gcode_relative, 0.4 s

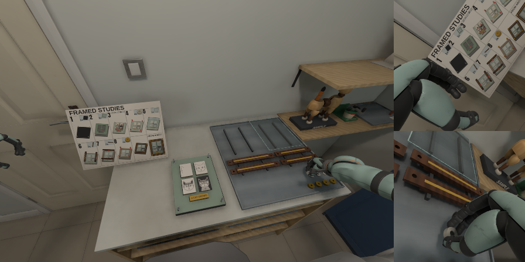R 342 -601 57, 1 0 -100, 86 -51 1, 10, tips 13 26 105, 21 49 106, 6 49 105. L 440 446 312, 0 0 -100, -97 25 0, 30, tips 12 -18 104, 17 -61 105, 4 -61 105. Base. Head -12 42. Camera 82 -17 667, 71 -15 -69, -20 -98 0

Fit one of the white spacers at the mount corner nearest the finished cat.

T1 G91 G1 X-4.3 Y57.0 Z30.0 A-0.2 B0.3 C4.4 S0.0
T2 G91 G1 X0.0 Y0.0 Z0.0 A0.0 B0.0 C0.0 S30.7
